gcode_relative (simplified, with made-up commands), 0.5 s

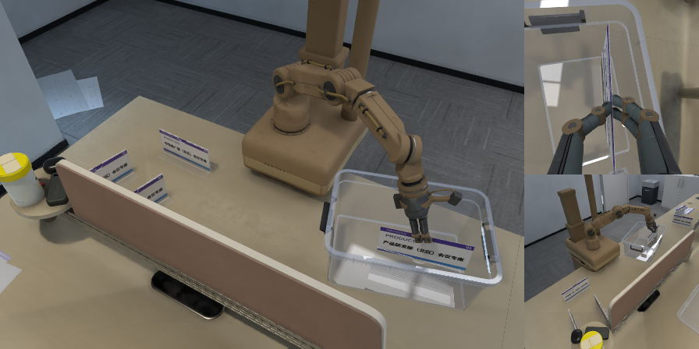R 298 461 189, 9 44 -90, 98 13 16, 0, tips 0 -4 120, 10 4 122, -10 3 122. Camera 955 431 949, -61 -36 -71, -50 87 -1

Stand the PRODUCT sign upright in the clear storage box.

G91 G1 X0.0 Y-0.7 Z-7.0
